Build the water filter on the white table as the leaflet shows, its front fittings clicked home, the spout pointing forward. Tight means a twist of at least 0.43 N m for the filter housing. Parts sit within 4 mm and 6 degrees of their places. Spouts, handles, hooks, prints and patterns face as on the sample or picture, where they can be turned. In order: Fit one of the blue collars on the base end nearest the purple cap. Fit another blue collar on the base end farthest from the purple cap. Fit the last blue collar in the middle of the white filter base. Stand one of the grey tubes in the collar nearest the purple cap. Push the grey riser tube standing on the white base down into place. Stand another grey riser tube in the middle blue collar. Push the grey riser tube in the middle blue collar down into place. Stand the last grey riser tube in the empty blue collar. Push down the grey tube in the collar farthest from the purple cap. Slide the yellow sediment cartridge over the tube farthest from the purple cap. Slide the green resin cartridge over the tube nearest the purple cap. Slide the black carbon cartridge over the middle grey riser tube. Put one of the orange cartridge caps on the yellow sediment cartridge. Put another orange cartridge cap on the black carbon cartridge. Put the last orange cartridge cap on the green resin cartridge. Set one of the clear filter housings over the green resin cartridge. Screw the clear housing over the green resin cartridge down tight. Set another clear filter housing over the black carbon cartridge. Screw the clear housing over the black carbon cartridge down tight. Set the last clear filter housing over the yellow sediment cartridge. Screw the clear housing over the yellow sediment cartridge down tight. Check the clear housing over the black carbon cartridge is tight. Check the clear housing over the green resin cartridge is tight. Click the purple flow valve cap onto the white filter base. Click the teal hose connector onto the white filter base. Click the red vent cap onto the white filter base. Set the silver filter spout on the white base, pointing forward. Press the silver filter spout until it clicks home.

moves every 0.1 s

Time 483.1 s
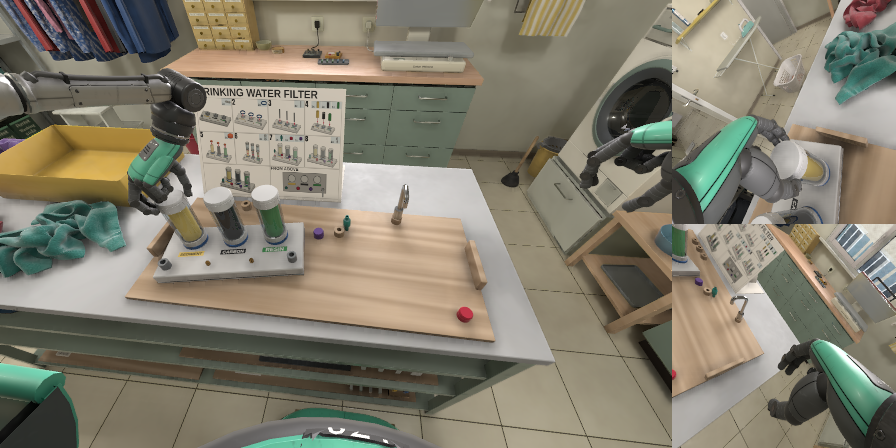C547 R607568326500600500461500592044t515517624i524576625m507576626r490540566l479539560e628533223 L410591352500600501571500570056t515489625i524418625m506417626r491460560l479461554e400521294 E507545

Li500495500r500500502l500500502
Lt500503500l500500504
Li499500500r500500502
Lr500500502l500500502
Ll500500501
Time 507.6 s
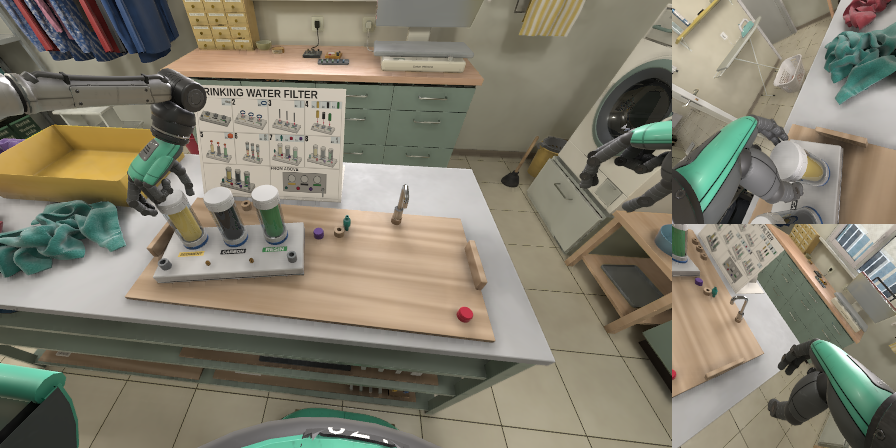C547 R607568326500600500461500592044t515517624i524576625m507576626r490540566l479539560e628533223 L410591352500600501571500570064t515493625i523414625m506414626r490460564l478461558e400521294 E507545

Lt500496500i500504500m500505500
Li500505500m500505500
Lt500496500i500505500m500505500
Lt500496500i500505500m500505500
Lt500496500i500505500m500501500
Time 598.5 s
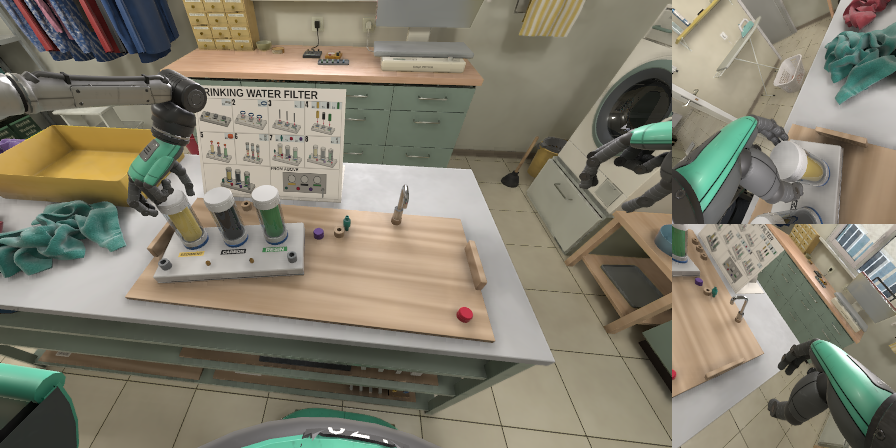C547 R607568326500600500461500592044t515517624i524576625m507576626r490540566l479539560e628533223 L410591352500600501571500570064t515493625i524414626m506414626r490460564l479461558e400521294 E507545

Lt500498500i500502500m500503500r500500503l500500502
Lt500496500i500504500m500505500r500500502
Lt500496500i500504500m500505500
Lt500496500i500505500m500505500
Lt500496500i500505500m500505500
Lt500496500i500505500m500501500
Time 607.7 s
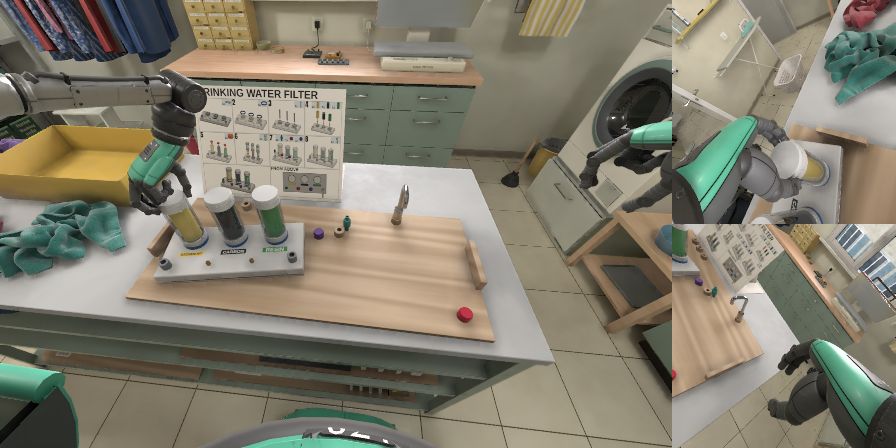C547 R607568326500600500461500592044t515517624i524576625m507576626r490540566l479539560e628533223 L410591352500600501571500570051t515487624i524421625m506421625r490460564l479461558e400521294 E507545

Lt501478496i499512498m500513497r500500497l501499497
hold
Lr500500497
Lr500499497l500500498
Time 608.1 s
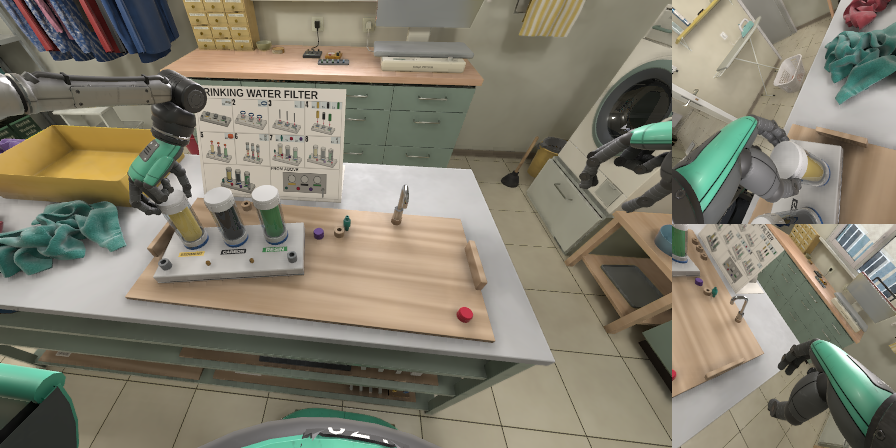C547 R607568326500600500461500592044t515517624i524576625m507576626r490540566l479539560e628533223 L410591352500600501571500570050t515487624i524421625m506421625r490460560l479460555e400521294 E507545

Lt501483498i499509499m500509498r500500498
Lt500494500i500503500m500503500r500500501l501500500
L500500500t500501500i500499500m500499500l500500501
Lt500501500i500499500m500499500
Lt500502500i500498500m500498500l500500501
Lt500502500i500498500m500498500
Lt500505500i500494500m500494500r500500501l501500501
Lt500504500r500500502l500500502
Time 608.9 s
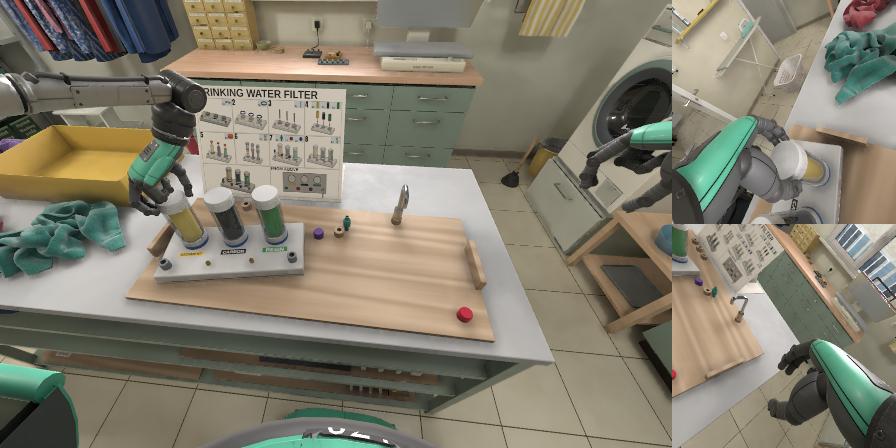C547 R607568326500600500461500592044t515517624i524576625m507576626r490540566l479539560e628533223 L410591352500600501571500570058t515490625i524417625m506417625r490460561l479460555e400521294 E507545

Lm500497500l501501502
Li500499500r500500502l500501503
Lr500500502l500500502
Lr500500502l500500502
L500499500t500498500i500503500m500503500r500500503
Lt500496500i500506500m500505500
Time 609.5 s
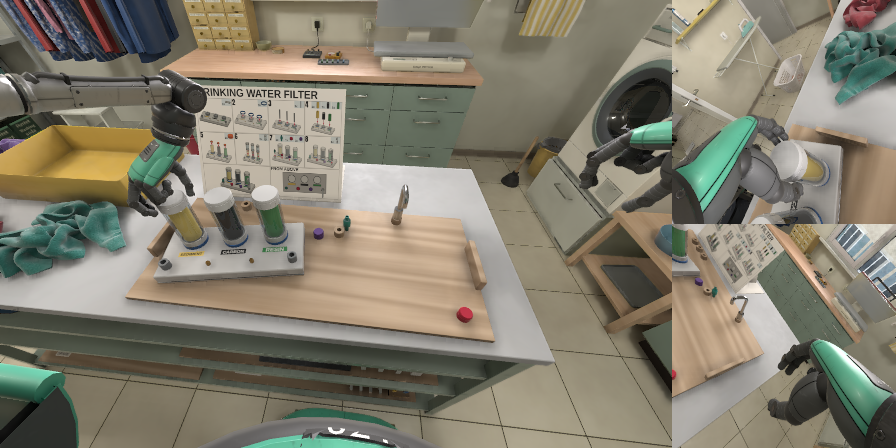C547 R607568326500600500461500592044t515517624i524576625m507576626r490540566l479539560e628533223 L410591352500600501571500570064t515493625i524414625m506414625r490460565l479461559e400521294 E507545

Lt500496500m500505500
Lt500496500i500505500m500505500
Lt500496500i500505500m500505500
Lt500496500i500505500m500501500
Lt500499500i499500500m500501500
Lt500491499i499503500m500505499r500499499l500500499
Lt501483498i499508499m500509498r500500497l501500497
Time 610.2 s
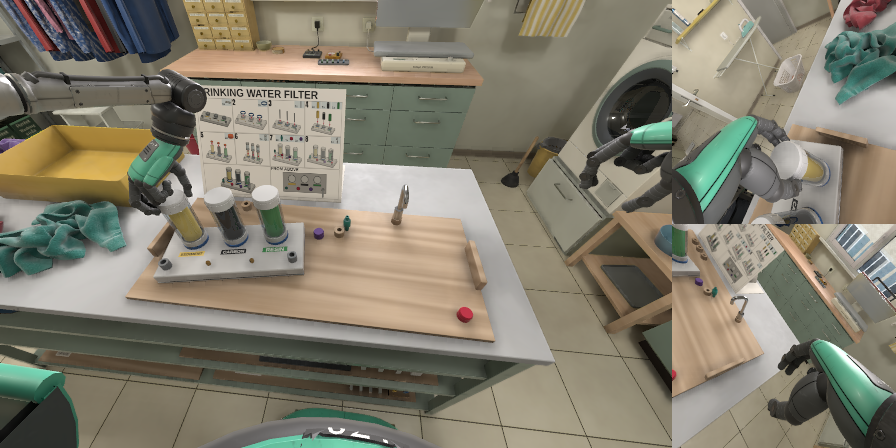C547 R607568326500600500461500592044t515517624i524576625m507576626r490540566l479539560e628533223 L410591352500600501571500570053t515488625i524420625m506420626r490460566l479461559e400521294 E507545

Lt501478497i499511499m500511497
Lm500511497r500500497
Lt501478496i499513498m500513497r500500497l501499497
Lr500500497
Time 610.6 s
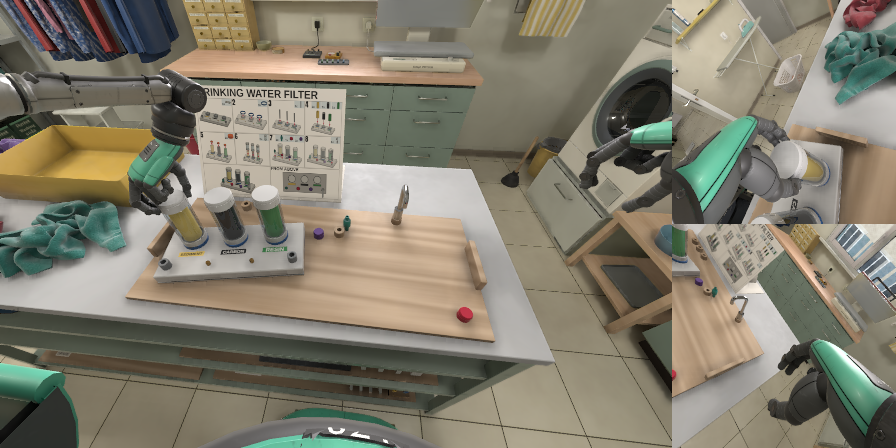C547 R607568326500600500461500592044t515517624i524576625m507576626r490540566l479539560e628533223 L410591352500600501571500570050t515486624i524421625m506421625r490460562l479461555e400521294 E507545

Lr500500497
Lr500500497l500500498
Lt501483498i499509499m500509498
Lt500494500i500503500m500503500r500500501l501500500
L500500500t500501500i500499500m500499500l500500501
Lt500501500i500499500m500499500
Lt500502500i500498500m500498500l500500501
Lt500502500i500498500m500498500
Lt500505500i500494500m500494500r500500501l501500501
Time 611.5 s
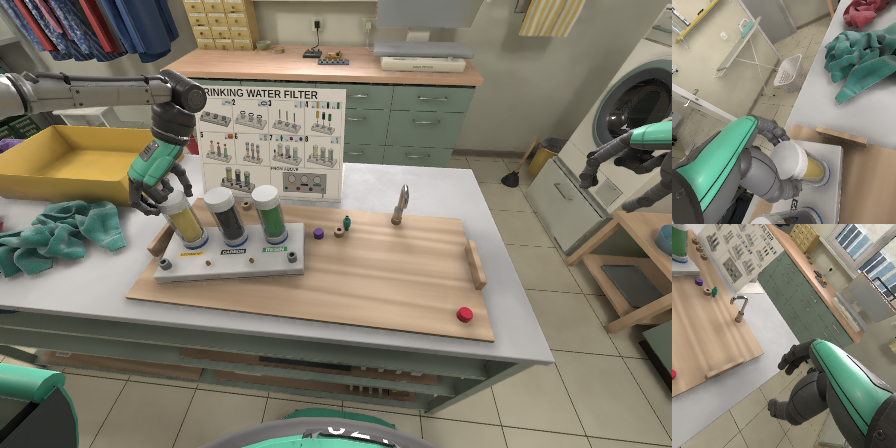C547 R607568326500600500461500592044t515517624i524576625m507576626r490540566l479539560e628533223 L410591352500600501571500570056t515489625i525419625m506418626r491460561l479460554e400521294 E507545

Lt500504500i499495500r500500502l500500502
Lm500497500
Lr500500502
Lr500500502l500500502
hold
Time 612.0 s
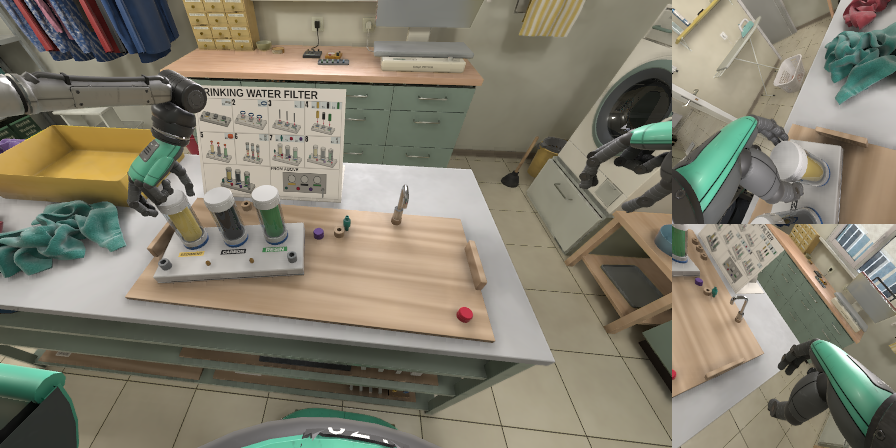C547 R607568326500600500461500592044t515517624i524576625m507576626r490540566l479539560e628533223 L410591352500600501571500570064t515493625i524414625m506414626r491460564l479460557e400521294 E507545

Lt500497500i500503500m500503500r499500503l500501503
Lt500495500i500505500m500505500
Lm500505500
Lt500496500i500505500m500505500
Lt500496500i500505500m500505500
Li500505500m500501500
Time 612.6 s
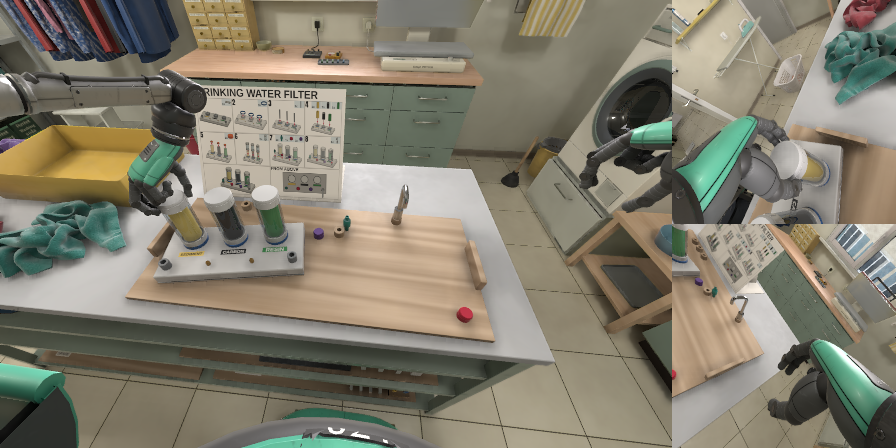C547 R607568326500600500461500592044t515517624i524576625m507576626r490540566l479539560e628533223 L410591352500600501571500570053t515489625i524421626m506420626r490460566l478461559e400521294 E507545

Lt500496500i500502500m500502499r500499499
Lt500487498i499505499m500506498r500499498l501499498
Lt501479497i499509499m500510498r500500497
Lt501478497i499510499m500511498r500500497l501499497
Lt501478496i499512498m500513497r500500497
L500499500r500500497l500500498
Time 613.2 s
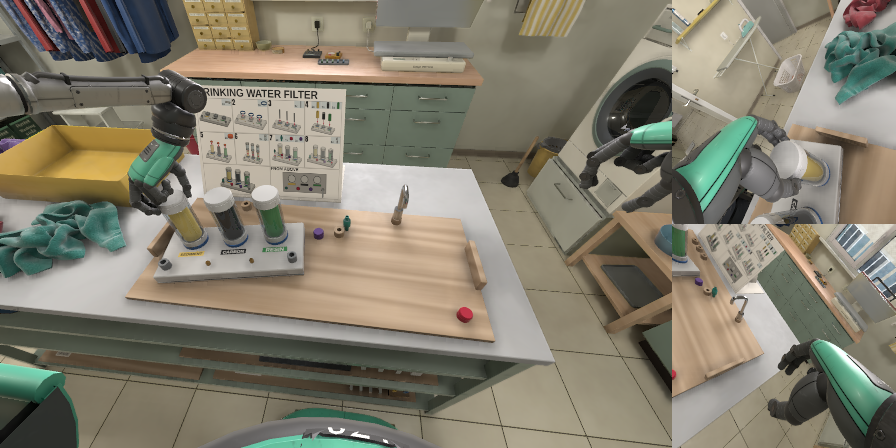C547 R607568326500600500461500592044t515517624i524576625m507576626r490540566l479539560e628533223 L410591352500600501571500570050t515486624i524421625m506421625r490460562l479460556e400521294 E507545

Lt501478496i499512498r500500497l500500498
Ll500500498
Lr500499497l500499498
Lt501483498i499509499m500509498r500500498
Lt500494500i500503500m500503500r500500501l500500501
Lt500501500i500499500m500499500
Lt500501500i500499500m500499500
Lt500502500i500498500m500498500
L500500500t500502500i500498500m500498500
Lt500505500i500494500m500494500r500500501
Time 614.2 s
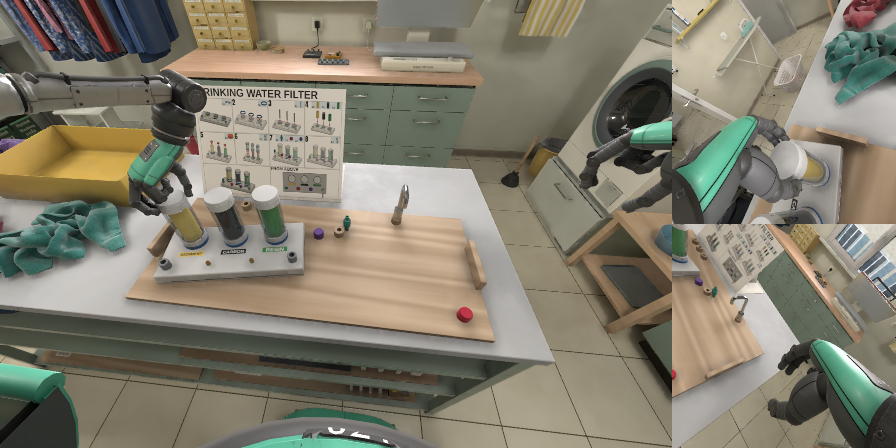C547 R607568326500600500461500592044t515517624i524576625m507576626r490540566l479539560e628533223 L410591352500600501571499570056t515489625i524419625m506418626r490460561l478460555e400521294 E507545

Lt500504500r500500502l500500502
Lm500497500
Li499499500r500500502
Lr500500502l500500502
Lr500500502
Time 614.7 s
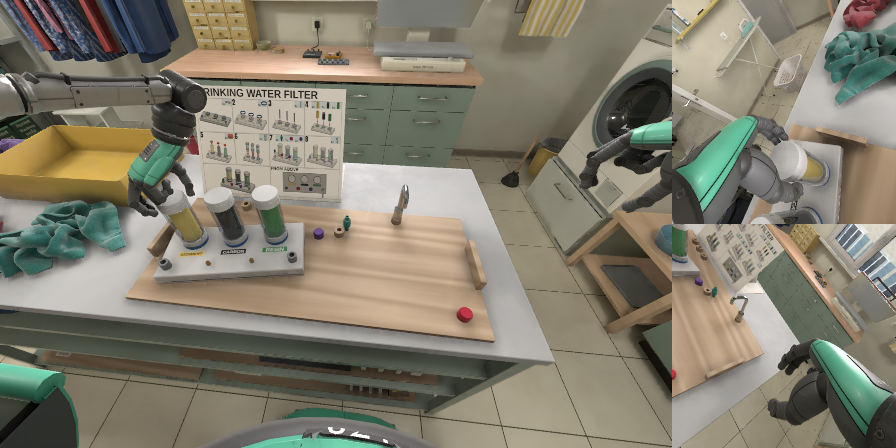C547 R607568326500600500461500592044t515517624i524576625m507576626r490540566l479539560e628533223 L410591352500600501571500570065t515493625i523414625m506414626r490460564l478460558e400521294 E507545

Lt500497500i500503500m500503500r500500503l501501503
L500499500t500495500i500505500m500505500r500500502l501501502
Lm500505500
Lt500496500i500505500m500505500
Lt500496500i500505500m500505500
Lt500496500i500505500m500501500
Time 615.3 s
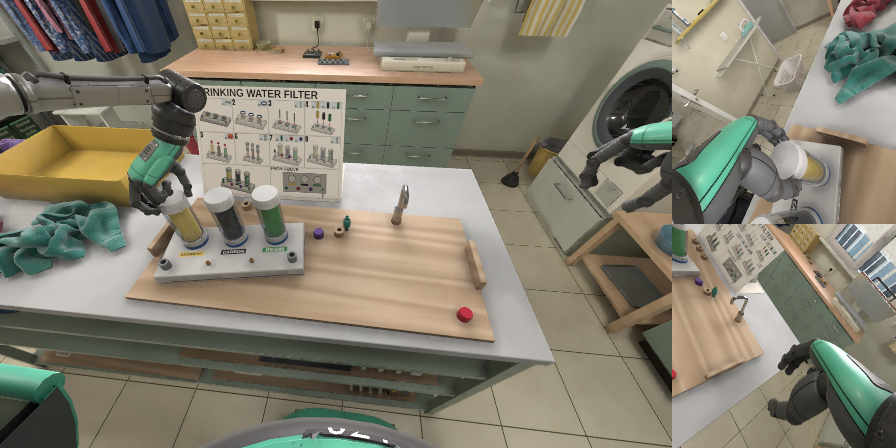C547 R607568326500600500461500592044t515517624i524576625m507576626r490540566l479539560e628533223 L410591352500600501571500570053t515488625i524420626m506420626r490460566l479461560e400521294 E507545

Li500501500m500502499
Lt500488498i500505499m500506498r500500498l500500498
Lt501480497i499509499m500510497r500500497l501500497
Lt501479497i499510499m500511498
Lt501478496i499512498m500513497r500500497l501499497
Lr500500497
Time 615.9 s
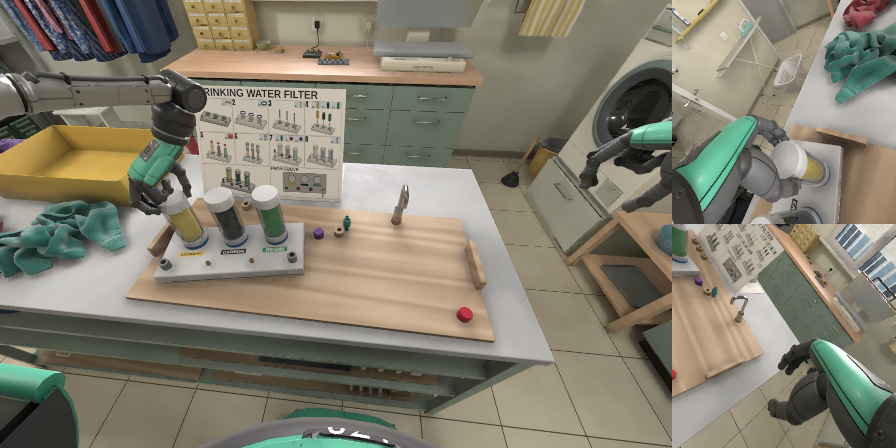C547 R607568326500600500461500592044t515517624i524576625m507576626r490540566l479539560e628533223 L410591352500600501571500570050t515486624i524421625m506421625r490460562l479460556e400521294 E507545

Ll500500498
Lr500500497l500500498
hold
Lt501483498i499508499m500509498
Lt500494500i500503500m500503500r500500501
L500500500t500501500i500499500m500499500l500500501
Lt500501500i500499500m500499500
Lt500502500i500498500m500498500
Lt500502500i500498500m500498500
Lt500505500i500494500m500494500r500500501l500500501
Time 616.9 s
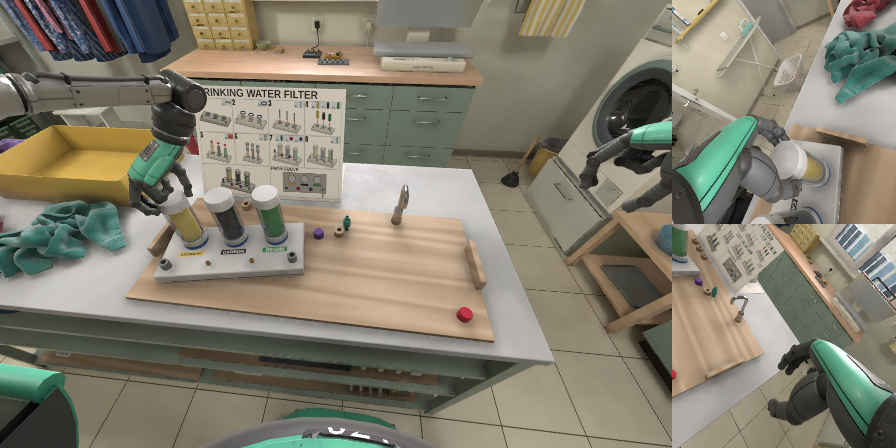C547 R607568326500600500461500592044t515517624i524576625m507576626r490540566l479539560e628533223 L410591352500600501571500570056t515489624i524419625m506418625r490460561l479460555e400521294 E507545

Lt500504500r500500502l500500502
Lm500497500r500499504l500500503
Li499499500l500500502
Lr500500502l500500502
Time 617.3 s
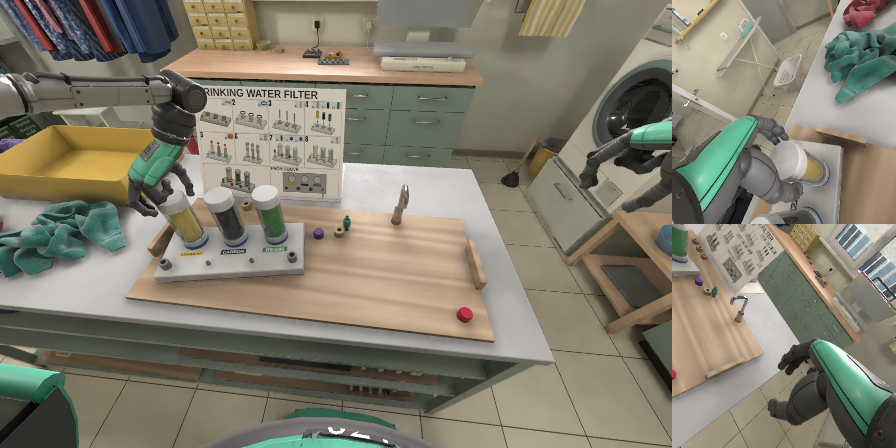C547 R607568326500600500461500592044t515517624i524576625m507576626r490540566l479539560e628533223 L410591352500600501571500570064t515493624i524414625m506414625r491460564l478460557e400521294 E507545

Lr500500502
Lt500497500i500503500m501503500l501501502
L500499500t500495500i500505500m501505500
Li500505500
Lt500495500i500505500m500505500
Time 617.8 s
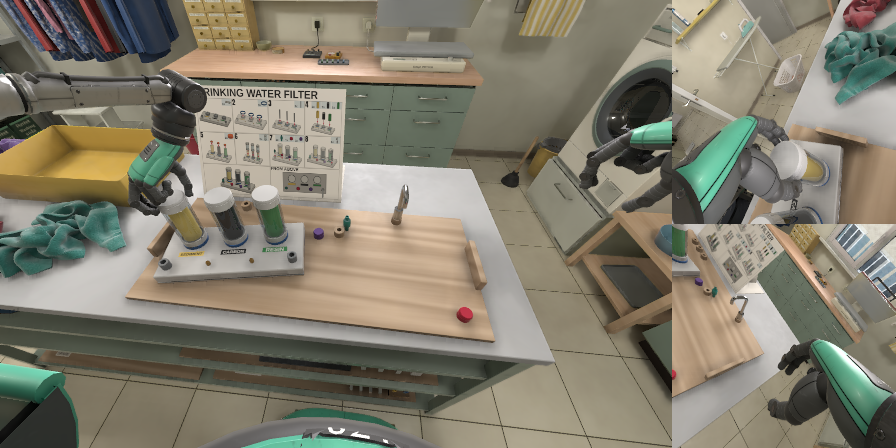C547 R607568326500600500461500592044t515517624i524576625m507576626r490540566l479539560e628533223 L410591352500600501571500570057t515489624i523418625m507418625r491460566l479461560e400521294 E507545

Lt500496500i500505500m500505500
Lt500496500i500505500m500501500
Lt500496500i500502500m500502499
Lt501487499i500505500m500506499r499500498l500500498
Lt501479497i499509499m499510498r499500497
Lt501478497i499510499m499511498l501500497
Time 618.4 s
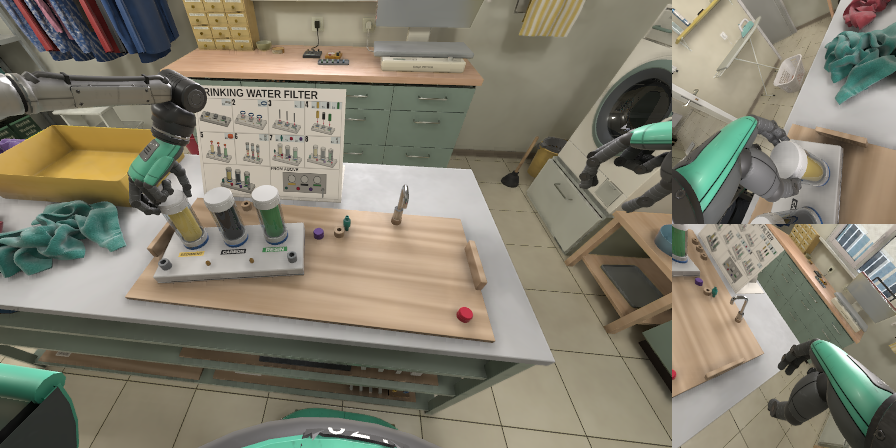C547 R607568326500600500461500592044t515517624i524576625m507576626r490540566l479539560e628533223 L410591352500600501571500570051t515486624i524421626m506420625r490460564l479461558e400521294 E507545

Lt501478496i499512498m500513497r500500497
Lr500500497l501499497
Li499512498
Lt501478496r500500497l500500498
Ll500500498
Lt501483497i499509499m500509498
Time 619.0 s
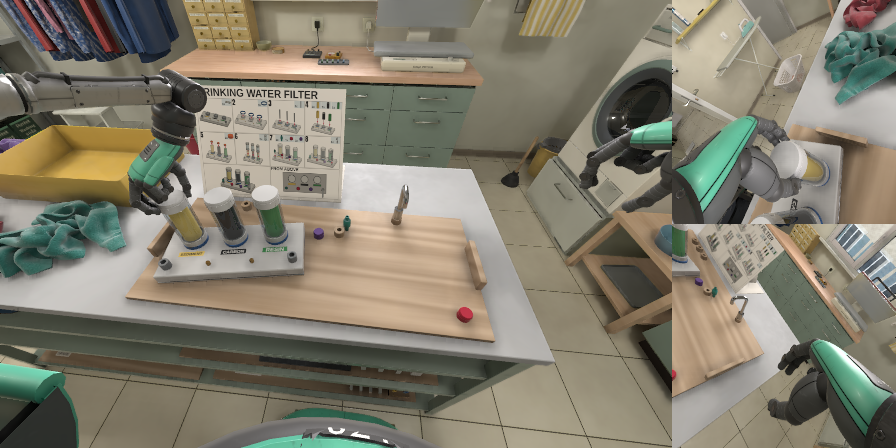C547 R607568326500600500461500592044t515517624i524576625m507576626r490540566l479539560e628533223 L410591352500600501571500570051t515486624i524421625m506420625r490460559l479460553e400521294 E507545

Lt500494500i500503500m500503500r500500501l500499500
Lt500501500i500499500m500499500l500500501
L501500500t500501500i500499500m500499500
Lt500501500i500498500m500498500l501500501
Lt500502500i500498500m500498500
Lt500505500i500494500m500495500r500500501l501500501
Lr500500502l500500502
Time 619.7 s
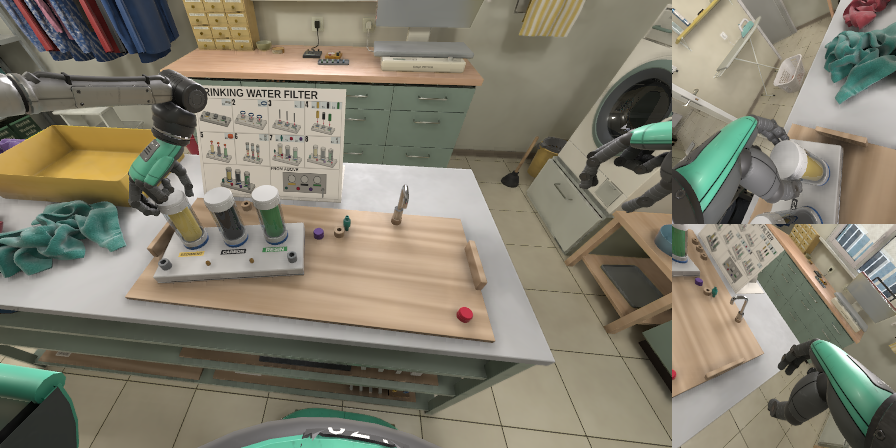C547 R607568326500600500461500592044t515517624i524576625m507576626r490540566l479539560e628533223 L410591352500600501571500570061t515491625i524416625m506415626r490460561l479460555e400521294 E507545

Lt500503500l500500503
Li499499500r500500502
Lr500500502
Lr500500502l500500502
Lt500497500i500503500m500503500r500500503l500501502
Lt500495500i500505500m500505500
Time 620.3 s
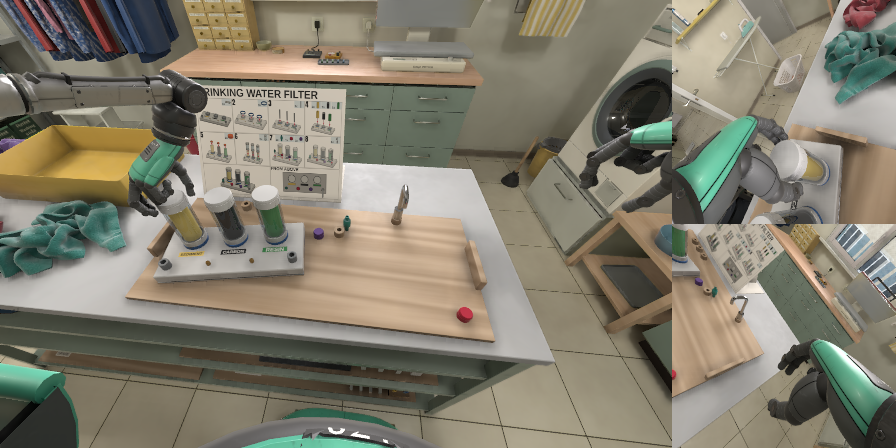C547 R607568326500600500461500592044t515517624i524576625m507576626r490540566l479539560e628533223 L410591352500600501571500570064t515493625i524414625m507414625r490460565l478460559e400521294 E507545

Lm500505500
Lt500496500i500505500m500505500
Lt500496500i500505500m500505500
Lt500496500i500505500m500501500
L500499500t500497500i500501500m500502500
Lt500489499i500505500m500506499r500499498l501500498
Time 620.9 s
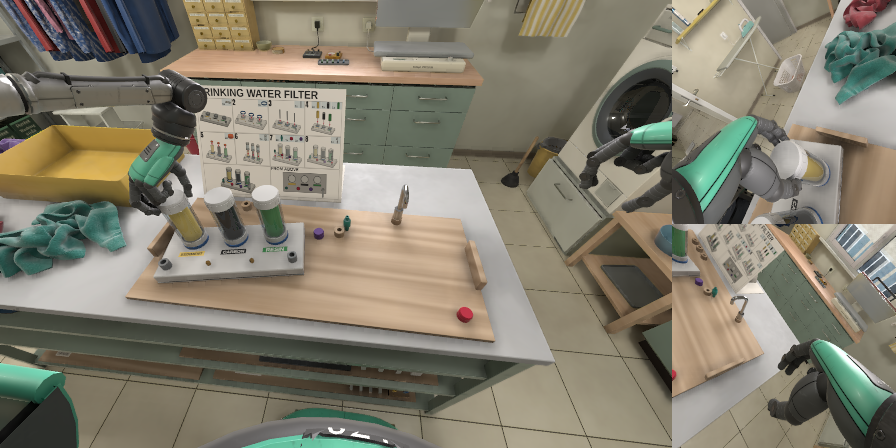C547 R607568326500600500461500592044t515517624i524576625m507576626r490540566l479539560e628533223 L410591352500600501571500570053t515487625i524420626m506419626r490460566l479461559e400521294 E507545

Lt501480497i499509499m500510497r500500497
Lt501478496i499511498m500511497l501500497
Lt501477496i499512498m500513497r500500497
Li499512498r500500497l501500497
Lr500500497
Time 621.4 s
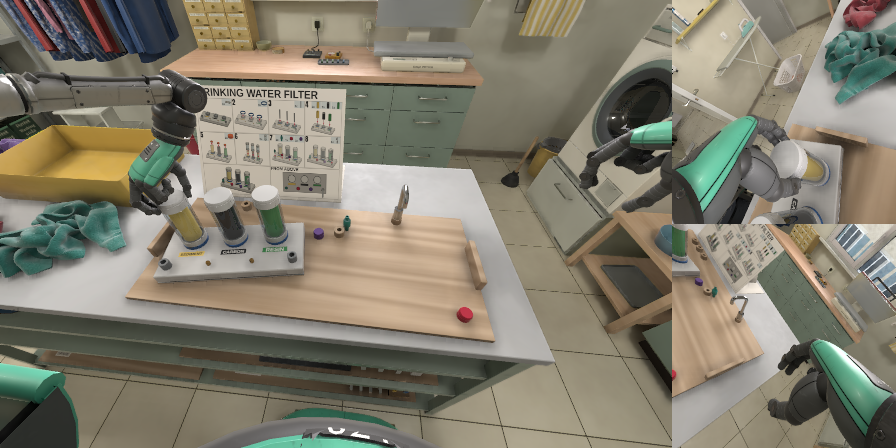C547 R607568326500600500461500592044t515517624i524576625m507576626r490540566l479539560e628533223 L410591352500600501571500570050t515486624i524421625m506420625r490460562l479461556e400521294 E507545

Lr500500497l500500498
Lr500500497l500500498
Lt501483497i499509499m500509498
Lt500494500i500503500m500503500r500500501l501500500
L500500500t500501500i500499500m500499500l500500501
Lt500501500i500499500m500499500
Lt500501500i500498500m500498500l500500501
Lt500502500i500498500m500498500
Lt500506500i500494500m500495500r500500501l501500501
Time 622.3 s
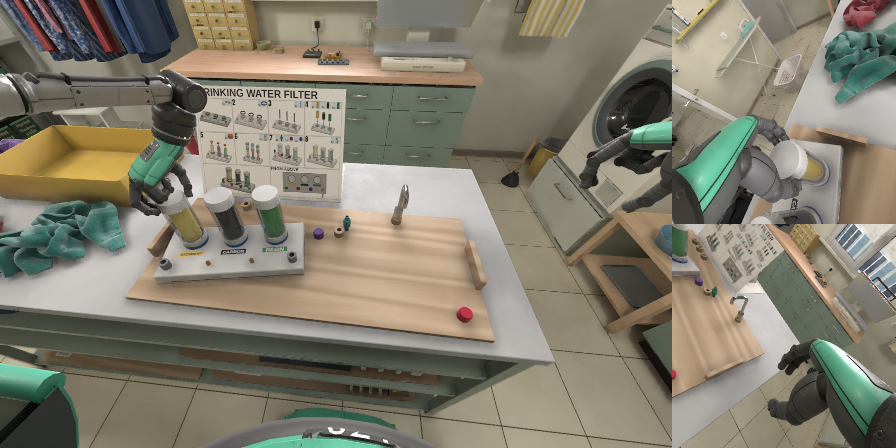C547 R607568326500600500461500592044t515517624i524576625m507576626r490540566l479539560e628533223 L410591352500600501571499570056t515489625i524418625m506418626r491460561l479461555e400521294 E507545

Lt500505500i500496500r500500502l500500502
Lt500503500r499499504
hold
Li499500500r500500502l500500502
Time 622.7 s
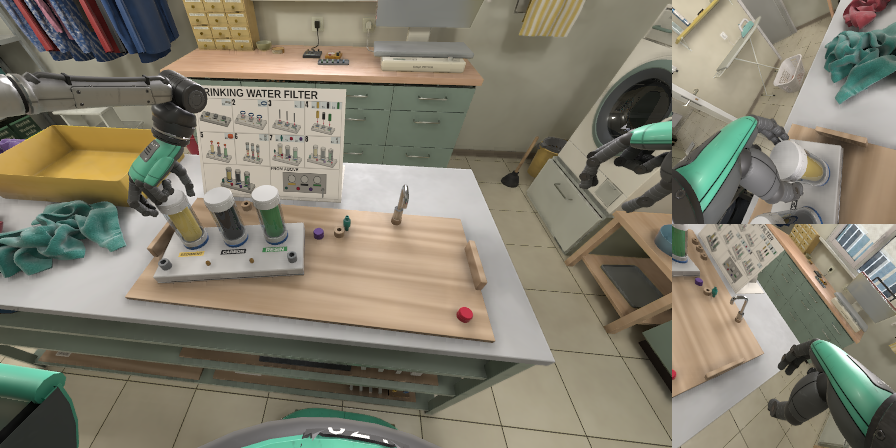C547 R607568326500600500461500592044t515517624i524576625m507576626r490540566l479539560e628533223 L410591352500600501571500570064t515493625i524414625m506414626r490460564l479461557e400521294 E507545

Lr500500502
L500499500t500497500i500503500m500503500l500500503
Lt500495500i500505500m500505500
Li500505500m500505500
Lt500496500i500505500m500505500
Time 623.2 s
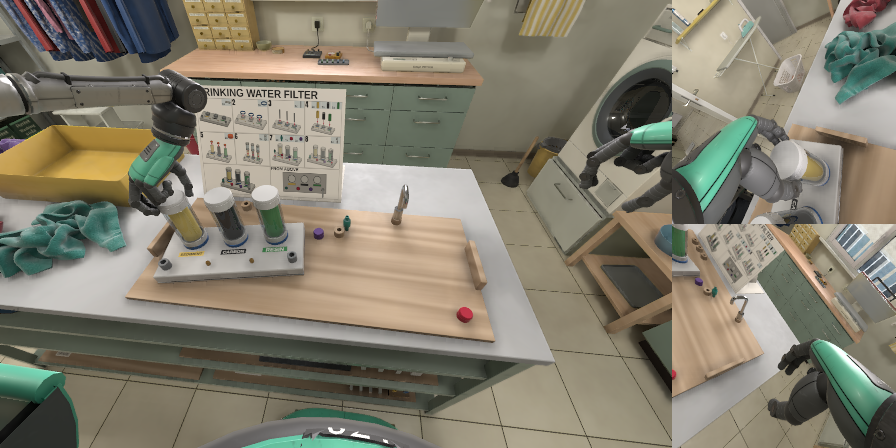C547 R607568326500600500461500592044t515517624i524576625m507576626r490540566l479539560e628533223 L410591352500600501571500570056t515489625i524419625m506418626r490460566l478461560e400521294 E507545

Lt500496500i500505500m500505500
Lt500496500i500500499m500501500
Li500502500m500502499
Lt501488499i499506500m500506499r500500498l501500498
Lt501480497i499511499m500510497r500500497
Lt501479496m500511497l501499497
Lt501478496i499513498m500513497r500500497l501500497
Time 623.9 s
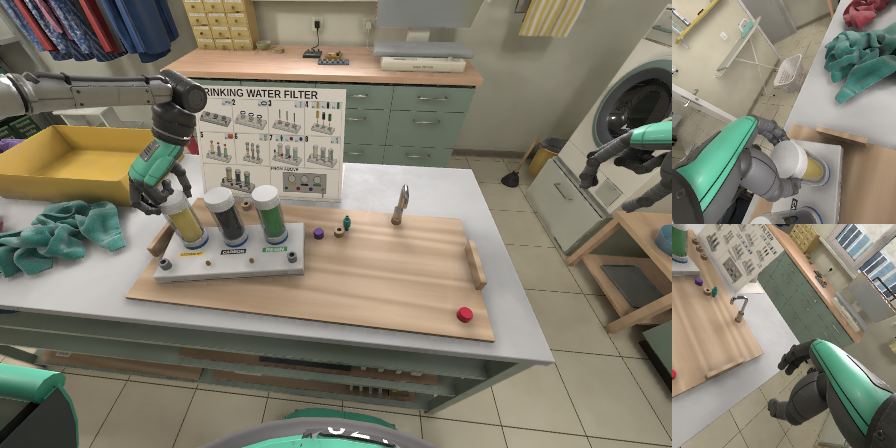C547 R607568326500600500461500592044t515517624i524576625m507576626r490540566l479539560e628533223 L410591352500600501571500570051t515486624i524421625m506420625r490460563l479460557e400521294 E507545

Lr500500497
Ll500500498
Lr500500497l500500498
hold
Lt501483497i499509499m500509498
Lt500494500i500503500m500503500r500500501
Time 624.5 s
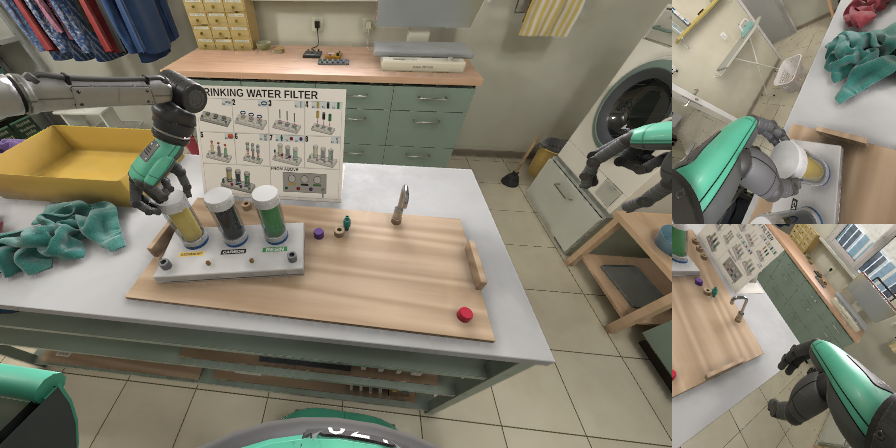C547 R607568326500600500461500592044t515517624i524576625m507576626r490540566l479539560e628533223 L410591352500600501571500570053t515487625i524420625m506420626r490460560l479461554e400521294 E507545

Lt500501500i500499500m500499500l500500501
L500500500t500501500i500499500m500499500
Lt500502500i500498500m500498500
Lt500502500i500498500m500498500
Lt500505500i500494500m500495500r500500501l500500501
Li499495500m500495500r500500502l500500502
Lt500503500i499497500m500497500r500499503
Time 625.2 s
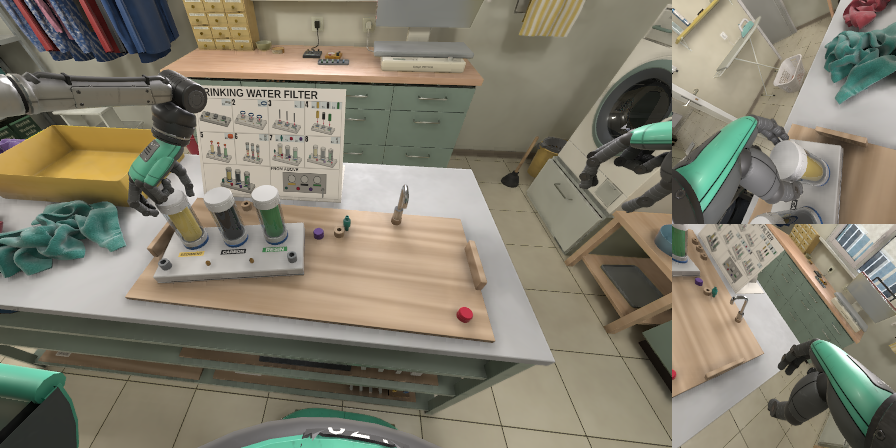C547 R607568326500600500461500592044t515517624i524576625m507576626r490540566l479539560e628533223 L410591352500600501571500570064t515492624i524414625m506414625r490460562l478461556e400521294 E507545

Lr500499503
Lr500500502l500500502
Lr500500502
L500499500t500497500i500502500m500503500r500500502l501500502
Lt500495500i500505500m500505500
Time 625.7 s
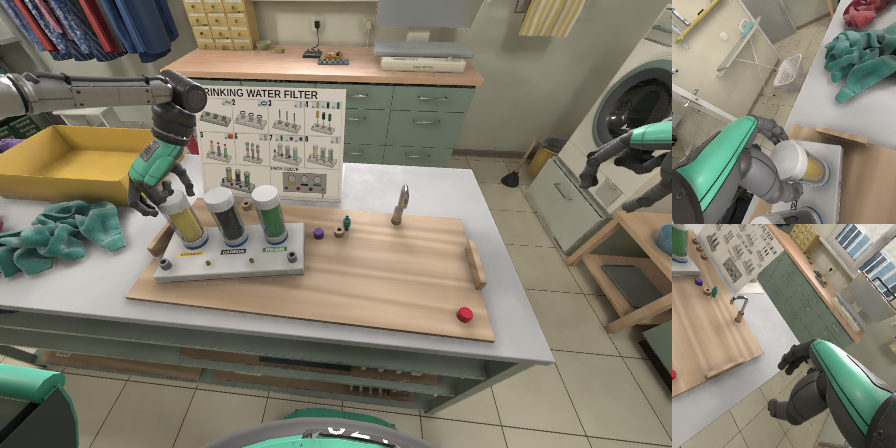C547 R607568326500600500461500592044t515517624i524576625m507576626r490540566l479539560e628533223 L410591352500600501571500570062t515492624i524415625m506415625r490459565l479461559e400521294 E507545

Lm500505500
Lt500496500i500505500m500505500l500500501
Lt500496500i500505500m500505500
Lt500496500i500505500m500501500
Li500502500m500502500
Lt501488499i499505500m500506499r500500498l500500498
Lt501480497i499509499m500510498r500500497
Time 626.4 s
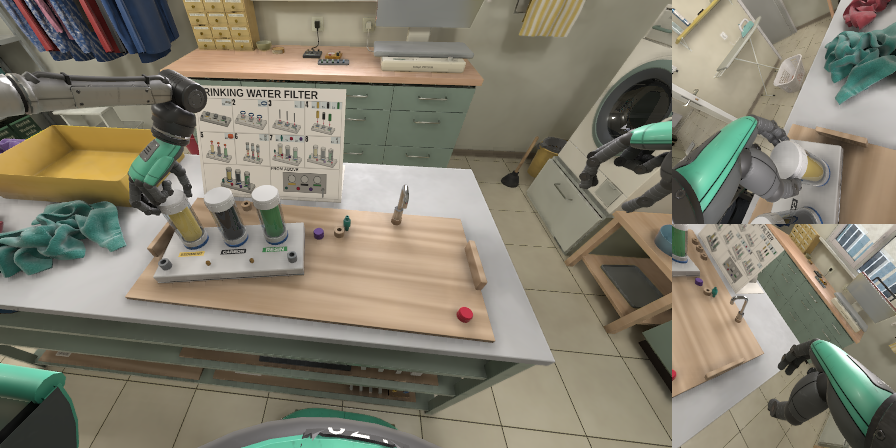C547 R607568326500600500461500592044t515517624i524576625m507576626r490540566l479539560e628533223 L410591352500600501571500570052t515487625i524420626m506420626r490459565l479461559e400521294 E507545

Lt501478496i499510498m500511497l501500497
Lt501478496i499513498m500513497r500500497l501499497
Lt501478496r500500497
Ll500500498
Lr499500497l500500498
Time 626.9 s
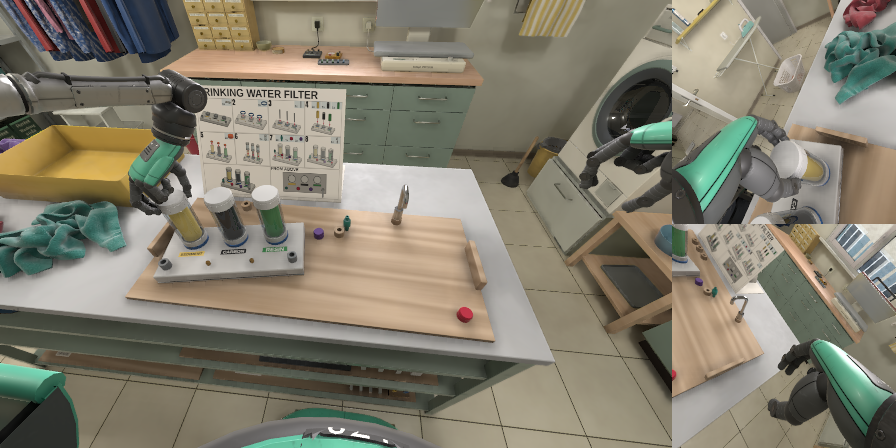C547 R607568326500600500461500592044t515517624i524576625m507576626r490540566l479539560e628533223 L410591352500600501571500570050t515486624i524421625m506420625r490459560l479460555e400521294 E507545

hold
Lt501483498i499509499m500509498r500500498
Lt500494500i500503500m500503500r500500501
Lt500501500i500499500m500499500r501500502l500500501
L500500500t500501500i500499500m500499500
Lt500501500i500498500m500498500r500500501
Lt500502500i500498500m500498500
Lt500505500i500494500m500495500r500500501l500500501
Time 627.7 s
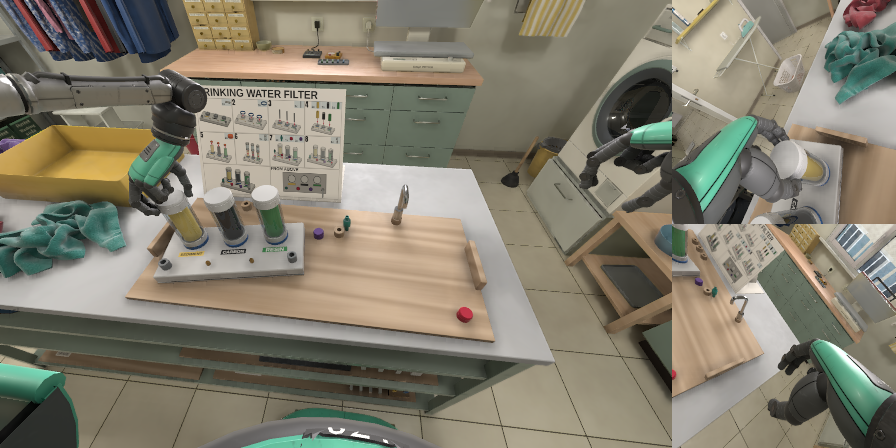C547 R607568326500600500461500592044t515517624i524576625m507576626r490540566l479539560e628533223 L410591352500600501571500570056t515489625i524418625m506417626r490460561l478460555e400521294 E507545

Li500496500r500500502l500500502
hold
Lt500501500r499500502l500500502
Lr499500502l500500502
hold
Lt500498500i500503500m500503500r500500503l501501502
Lt500496500i500505500m500505500r500500502
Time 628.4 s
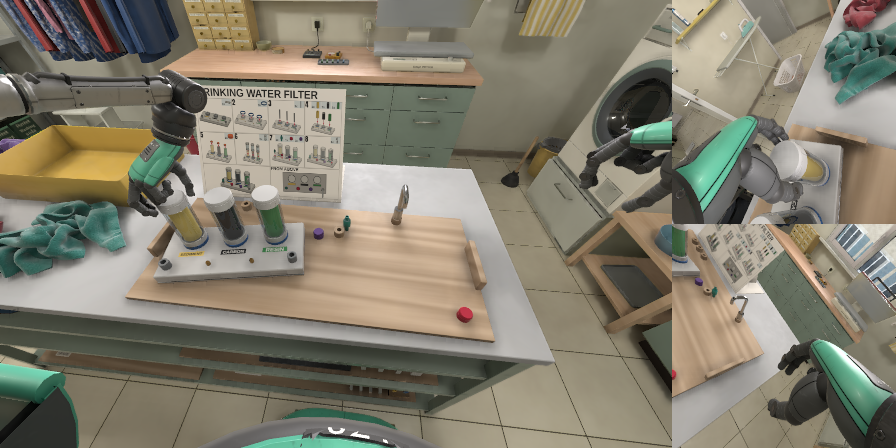C547 R607568326500600500461500592044t515517624i524576625m507576626r490540566l479539560e628533223 L410591352500600501571500570063t515493625i524415625m506414626r490460565l478460558e400521294 E507545

Lt500496500m500505500
Lt500496500i500505500m500505500
Lt500496500i500505500m500505500
Lt500496500i500505500m500501500
L500499500t500498500i499502500m500502499
Lt500489499i499505499m500506498r500500498l500500498
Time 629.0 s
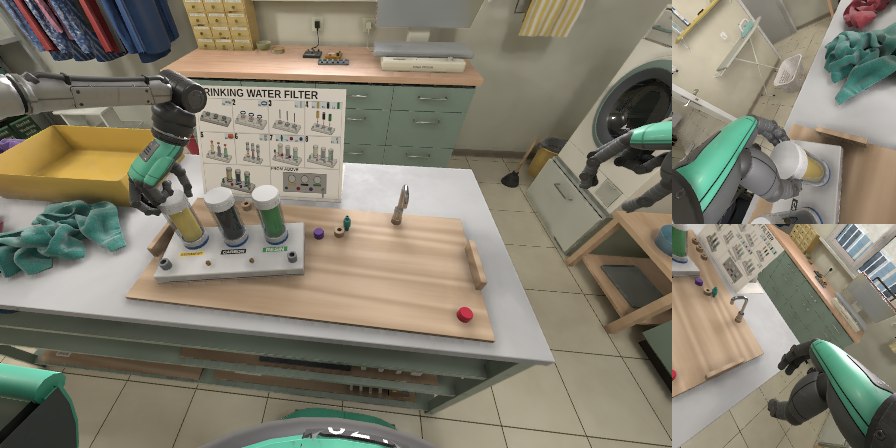C547 R607568326500600500461500592044t515517624i524576625m507576626r490540566l479539560e628533223 L410591352500600501571500570053t515488625i524420626m506420626r490460566l479461559e400521294 E507545

Lt501481497i499509498m500510497r500500497
Lt501478496i499511498m500511497l501500497
Lt502478496i499512498m500512497r500500497
Lr500500497l501499497
hold
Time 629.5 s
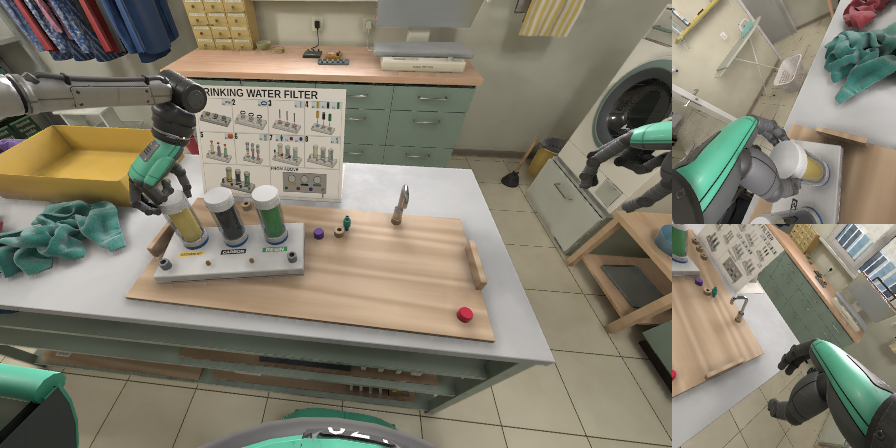C547 R607568326500600500461500592044t515517624i524576625m507576626r490540566l479539560e628533223 L410591352500600501571499570050t515486624i524421625m506421625r490460562l479461556e400521294 E507545

Lm500512498r500500497l500500498
Ll500500498
Lt501484497i499509499m500509498
Lt500494500i500503500m500503500r500500501l500499500
Lt500501500i500499500m500499500l500500501
Lt500501500i500498500m500498500
L500500500t500501500i500498500
Lt500502500i500498500m500498500
Lt500505500i500495500m500495500r500500501l501500501
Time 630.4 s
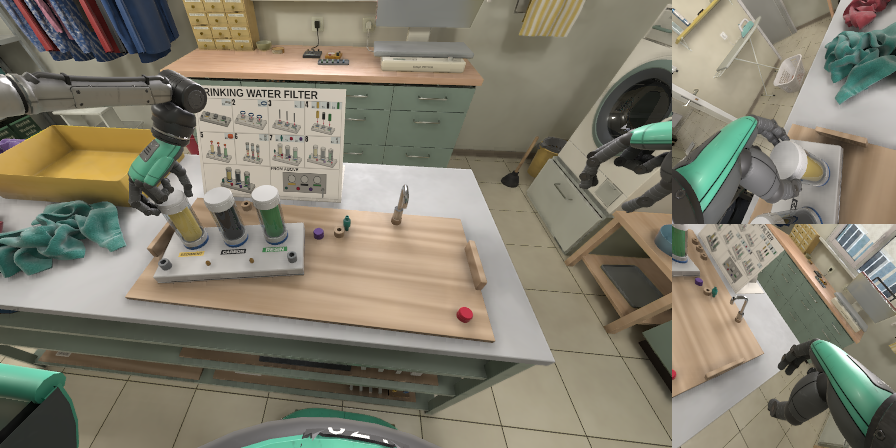C547 R607568326500600500461500592044t515517624i524576625m507576626r490540566l479539560e628533223 L410591352500600501571500570056t515489624i525419625m506418625r490460560l478460554e400521294 E507545

Lt500504500m500495500r500500502l500500502
Li499497500m500497500r500499504l500500503
Li499499500l500500503
Lr500500502
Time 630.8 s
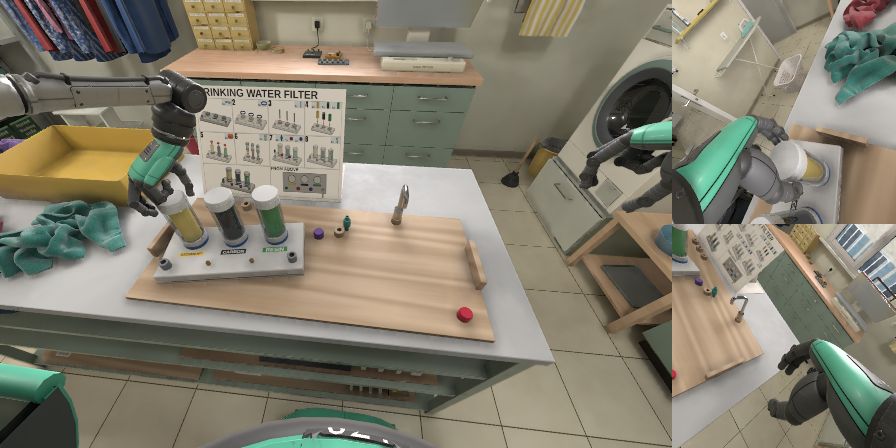C547 R607568326500600500461500592044t515517624i524576625m507576626r490540566l479539560e628533223 L410591352500600501571500570064t515493624i524414625m506414625r490459564l478460557e400521294 E507545

Lr500500502l500500502
L500499500t500497500i500503500m500503500l501501502
Lt500495500i500506500m500505500
Lt500495500m500505500
Lt500495500i500505500m500505500
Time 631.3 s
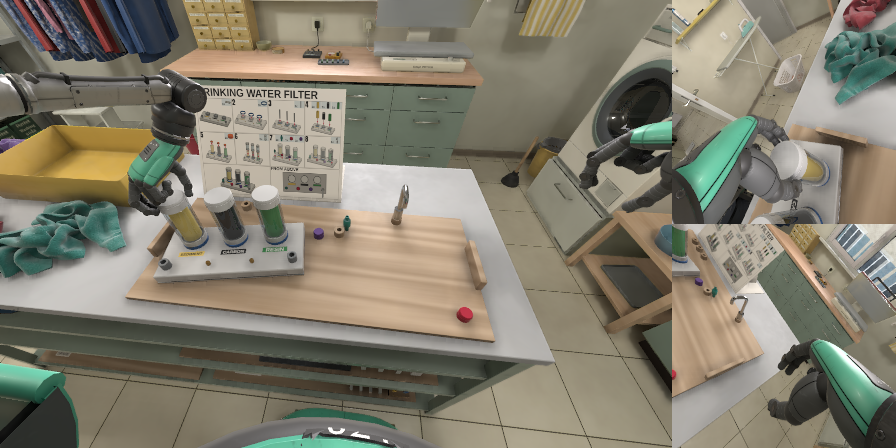C547 R607568326500600500461500592044t515517624i524576625m507576626r490540566l479539560e628533223 L410591352500600501571500570055t515489624i524419625m506418625r490459566l479461560e400521294 E507545

Lt500496500i500505500m500505500
Lt499500500i500501500m500501500
Lt500492499i500504500m500504499r500500499l500500499
Lt501483498i499507499m500507498r500500497l500500497
Lt502477497i499510499m500510498
Lt501479497i499510499m500510498r500500497l501500497
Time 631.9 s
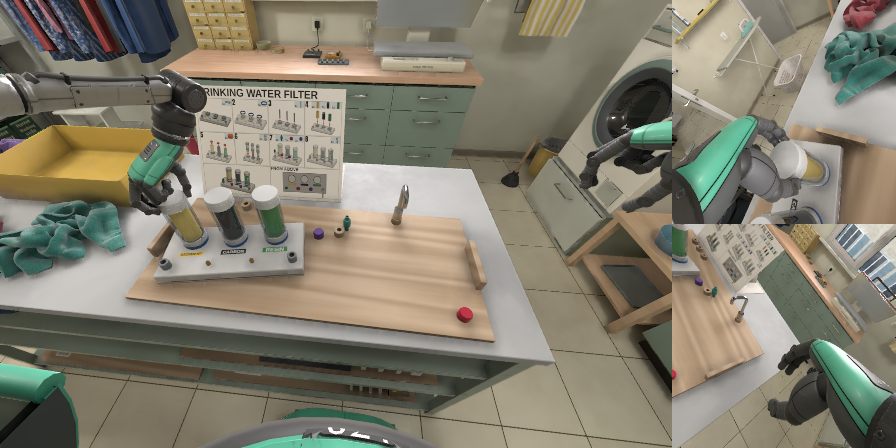C547 R607568326500600500461500592044t515517624i524576625m507576626r490540566l479539560e628533223 L410591352500600501571500570051t515486624i524421625m506420625r490460563l479461557e400521294 E507545

Lt501478496i499512498m500512497r500500497l501499497
Li499513498
Lr500500497l500500498
Lt501483498i499509499m500509498l500500499
Lt500494500i499503500m500503500r500500501
Lt500501500i500499500m500499500l500500501
Lt500501500i500498500m500498500
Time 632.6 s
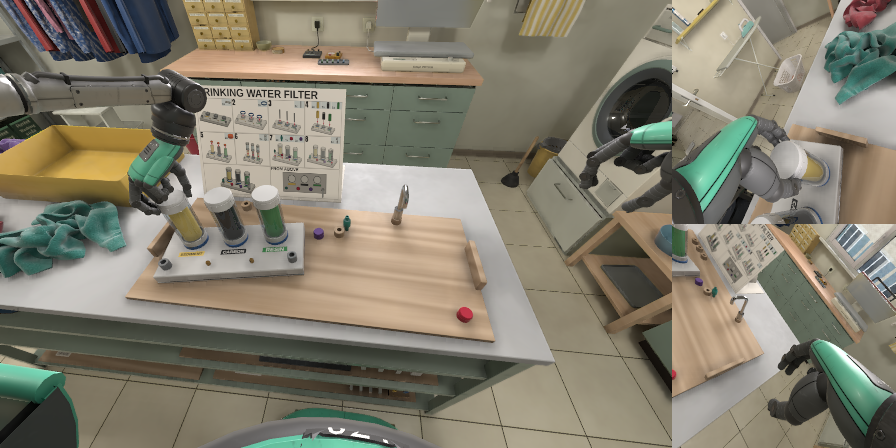C547 R607568326500600500461500592044t515517624i524576625m507576626r490540566l479539560e628533223 L410591352500600501571499570053t515488625i524420625m506419625r491460561l479461555e400521294 E507545

Lt500501500i500498500m500498500
Lt500502500i500498500m500498500
Lt500505500i500495500m500495500r500500501l501500501
L500500499r500500502l500500502
Lt500503500
L500500500r500500502l500500502
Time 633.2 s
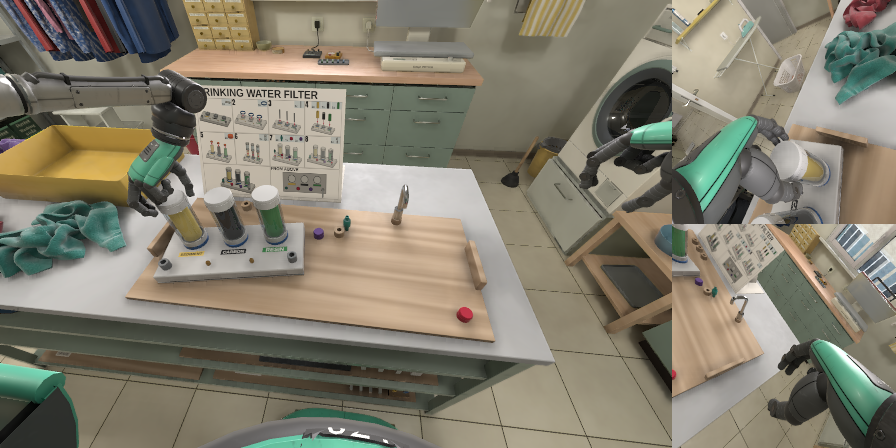C547 R607568326500600500461500592044t515517624i524576625m507576626r490540566l479539560e628533223 L410591352500600501571500570064t515493625i524414625m506414625r491460563l479461557e400521294 E507545

Lr499500502l500500502
hold
Lt500497500i499503500m500503500r500500502l500500502
Lt500495500i499505500m500505500
Li500505500r500500501
Lt500496500i500505500m500505500
